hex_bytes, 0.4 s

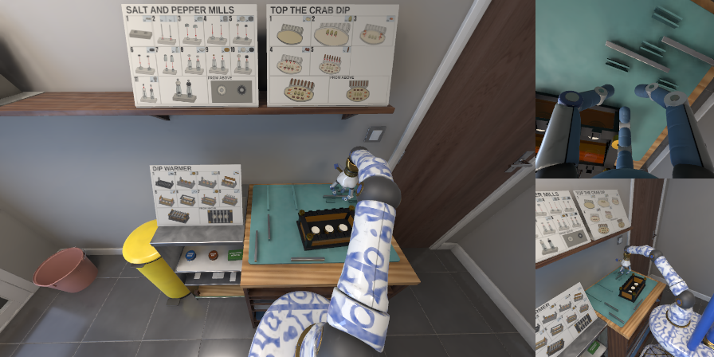R 372 652 639, 0 100 10, 99 2 -14, 35, tips 0 -26 146, 22 13 146, -22 13 146. Base. Camera 755, 0 65 76, 100 0 0

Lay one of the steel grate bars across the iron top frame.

8827C985880E823B90C13800800800800800800800800800800800800
